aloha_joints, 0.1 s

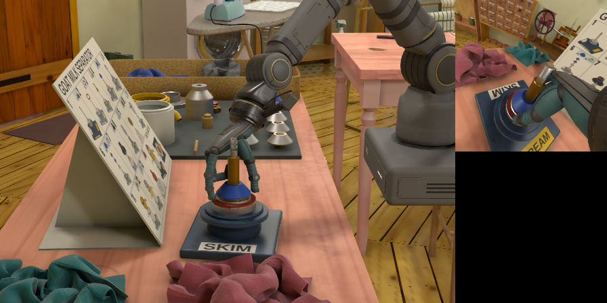R joints -23 34 18 94 5 12 15, 470 385 904, -17 35 -92, 92 40 -1, 43, tips 13 1 105, 13 77 105, 5 37 62. Torso joints 510. Base. Camera 466 1541 1343, 1 -95 -31, -100 -1 0
[-0.399, 0.589, 0.319, 1.648, 0.084, 0.218, 0.256, 0.53, 0.013, 0.001, 0.105, 0.013, 0.077, 0.105, 0.005, 0.037, 0.062, 0.510, 0.000, 0.000, 0.000]

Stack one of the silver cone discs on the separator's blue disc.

[-0.300, 0.545, 0.385, 1.683, 0.102, 0.244, 0.200, 0.53, 0.013, 0.002, 0.105, 0.013, 0.078, 0.105, 0.005, 0.037, 0.062, 0.510, 0.000, 0.000, 0.000]
